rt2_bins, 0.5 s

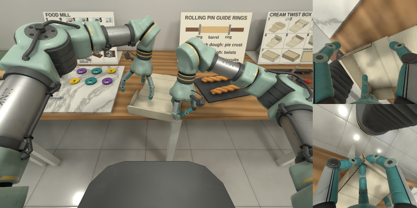R 458 -88 44, -22 8 -97, 7 100 6, 12, tips 0 -17 140, 17 3 144, -9 -2 137. L 587 78 75, -7 20 -98, 98 -17 -10, 126, tips 0 71 147, 61 -35 147, -62 -36 147. Base. Head 0 46. Camera 126 0 463, 68 0 -73, 0 -100 0

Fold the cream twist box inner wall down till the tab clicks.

0 128 128 128 128 128 128 255 128 125 129 131 130 131 124 130 130 112 126 143 116 142 120 90 128 120 128 115 136 128 140 135 128 128 128 128 128 128
